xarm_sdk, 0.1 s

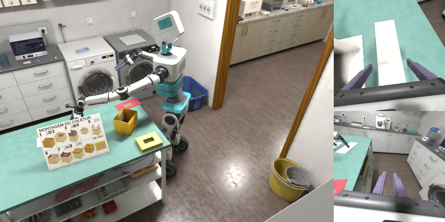R 571 7 216, 67 56 -49, 64 -77 0, 26. L 573 728 54, 35 32 -88, 68 -74 0, 128. Base. Camera -617 1814 1348, 28 -74 -61, -93 -36 1
right.set_servo_cartesian([571.3, 7.4, 215.5, 179.8, -60.5, 39.9])
right.set_gripper_position(170)
left.set_servo_cartesian([573.1, 728.5, 54.2, 180.0, -28.7, 42.6])
left.set_gripper_position(847)
base.move(0.0, 0.0, 0.0)

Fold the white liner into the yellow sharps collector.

right.set_servo_cartesian([571.3, 7.4, 215.4, 179.9, -60.5, 39.9])
left.set_servo_cartesian([574.1, 728.6, 46.2, 180.0, -28.7, 42.6])
base.move(0.0, 0.1, 0.0)
